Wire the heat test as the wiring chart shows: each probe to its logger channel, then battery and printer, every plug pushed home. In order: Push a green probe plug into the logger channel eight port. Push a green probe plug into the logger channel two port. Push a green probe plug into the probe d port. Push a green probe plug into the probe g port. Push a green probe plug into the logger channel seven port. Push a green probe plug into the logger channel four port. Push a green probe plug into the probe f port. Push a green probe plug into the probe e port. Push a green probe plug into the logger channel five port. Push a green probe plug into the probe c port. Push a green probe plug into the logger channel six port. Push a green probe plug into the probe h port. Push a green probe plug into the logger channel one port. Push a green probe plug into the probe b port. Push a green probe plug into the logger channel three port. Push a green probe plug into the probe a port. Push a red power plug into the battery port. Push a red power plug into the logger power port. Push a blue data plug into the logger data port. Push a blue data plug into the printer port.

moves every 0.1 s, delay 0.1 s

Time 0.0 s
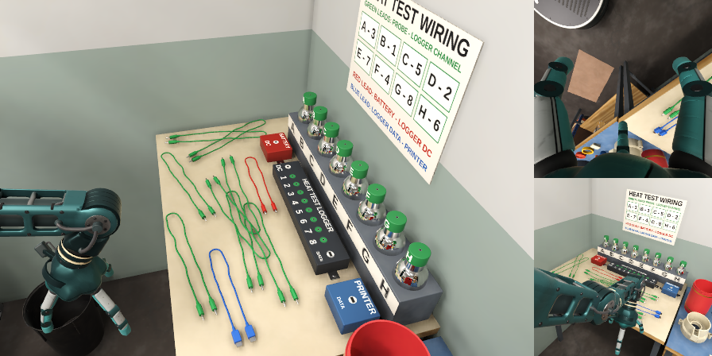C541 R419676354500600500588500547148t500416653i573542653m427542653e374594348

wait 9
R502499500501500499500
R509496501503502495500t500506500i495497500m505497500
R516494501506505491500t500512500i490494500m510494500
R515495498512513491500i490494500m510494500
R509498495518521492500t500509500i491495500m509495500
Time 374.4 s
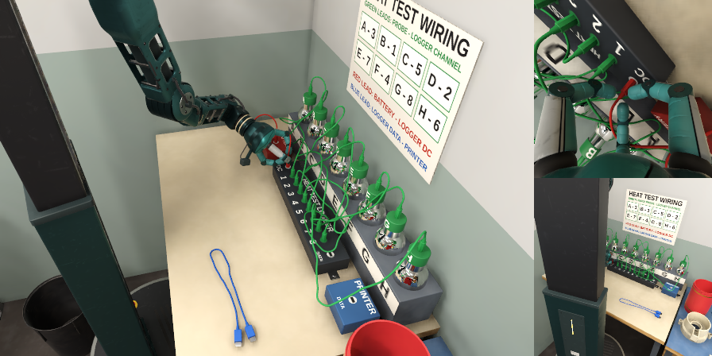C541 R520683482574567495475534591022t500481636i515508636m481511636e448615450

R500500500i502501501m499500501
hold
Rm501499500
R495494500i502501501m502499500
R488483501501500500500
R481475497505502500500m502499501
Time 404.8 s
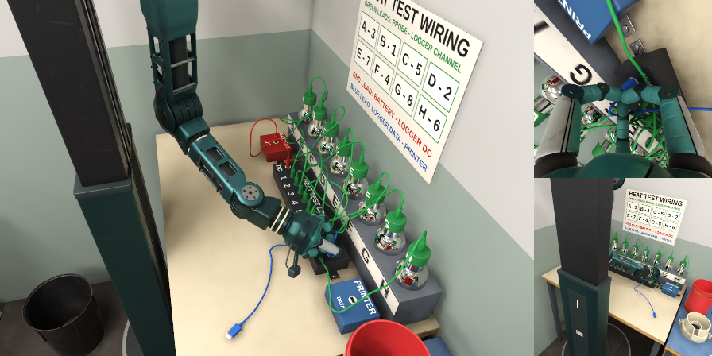C541 R542683398569570518448532579000t500491637i505503634m491505637e453618444

R499506500500500503500
R499502500i479488477
R499499500
R499498500
R499498500
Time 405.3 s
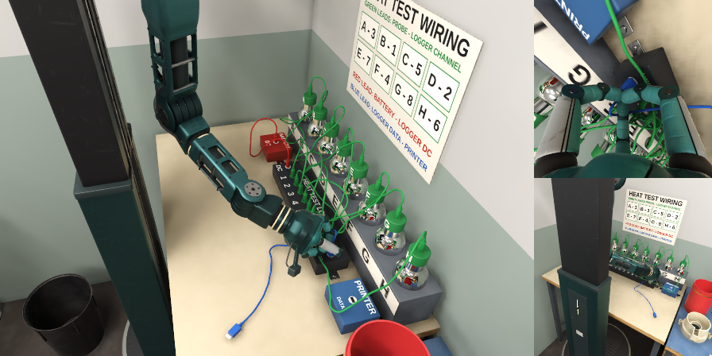C541 R542683398568572518447530579000t500491637i505503635m491505638e452618445

hold
hold
hold
hold
hold
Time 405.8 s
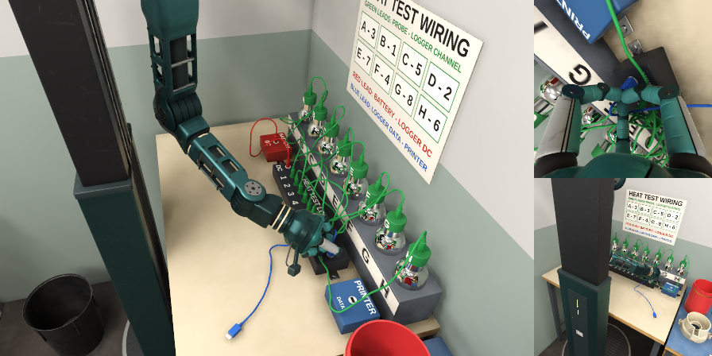C541 R542683398568571518447531579000t500491637i505503635m492505637e452618445

Rt500515487i485491484m519489480
Rt500502495i499499495m505497492
Rt500492499i509505501m494504498
Rt500490499i511506502m492505499
Rt500490502m491505501
Rt500496501
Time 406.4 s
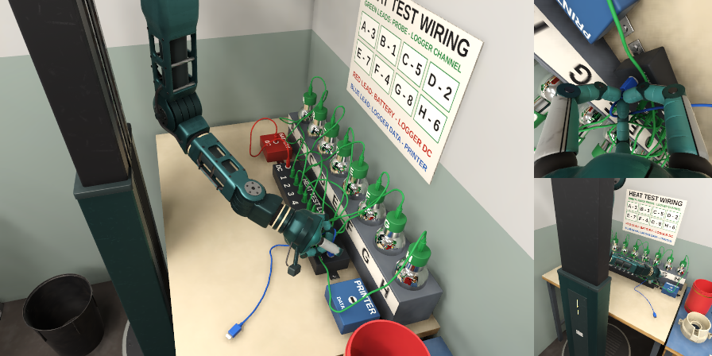C541 R542683398568571518447531579015t500483636i512507635m487508635e452617445

hold
Rt500501500m498501501
hold
hold
R500499500m499500501
R499497500
